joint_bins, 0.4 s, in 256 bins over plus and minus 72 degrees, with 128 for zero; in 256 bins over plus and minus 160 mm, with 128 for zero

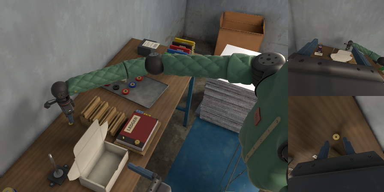R joints 73 28 -75 55 -107 87 -13, 1019 -282 59, 0 0 -100, 62 -78 0, 44. L joints 27 29 17 142 -122 78 13, 630 323 506, 88 -48 -7, -47 -88 12, 110. Torso joints 722. Base. Camera 543 626 1116, 5 -72 -69, -100 -6 -1

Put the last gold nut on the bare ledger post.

125 126 127 123 127 123 126 102 128 128 128 128 128 128 128 255 128 128 128 128
